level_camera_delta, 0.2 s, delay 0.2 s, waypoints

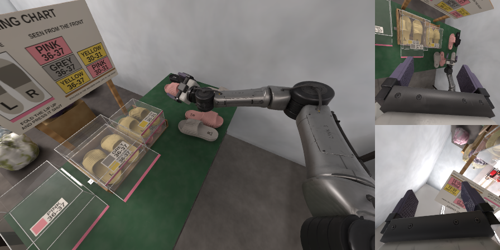R -51 368 520, -70 13 71, -50 62 -61, 94. L -339 6 105, -6 76 64, 45 -56 70, 94. Base. Head -36 52. Camera 660, 0 79 62, 100 0 0

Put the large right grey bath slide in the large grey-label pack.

R543537520479522486500 L500500500499501500500 B500500500 E500501
